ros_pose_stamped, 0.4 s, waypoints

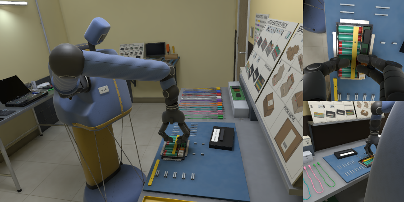R 698 -87 855, 1 0 -100, 92 40 1, 17, tips 0 -21 159, 15 18 160, -15 19 160. Base. Camera 1243 -868 1454, -61 71 -36, 78 62 -10
pose: {position: {x: 0.6984, y: -0.0866, z: 0.8555}, orientation: {x: 0.546, y: 0.838, z: 0.003, w: 0.007}}
gripper: {position: 0.0168}
thumb: {thumb_x: 0.0000, thumb_y: -0.0207, thumb_z: 0.1588}
index: {index_x: 0.0152, index_y: 0.0183, index_z: 0.1600}
middle: {middle_x: -0.0152, middle_y: 0.0189, middle_z: 0.1603}
base: {forward: 0.0000, left: 0.0000, turn_left: 0.000}

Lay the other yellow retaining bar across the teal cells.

pose: {position: {x: 0.6953, y: -0.2459, z: 0.8495}, orientation: {x: 0.547, y: 0.837, z: -0.007, w: 0.000}}
gripper: {position: 0.0164}
thumb: {thumb_x: 0.0000, thumb_y: -0.0202, thumb_z: 0.1588}
index: {index_x: 0.0152, index_y: 0.0185, index_z: 0.1602}
middle: {middle_x: -0.0152, middle_y: 0.0183, middle_z: 0.1604}
base: {forward: 0.0000, left: 0.0000, turn_left: 0.001}
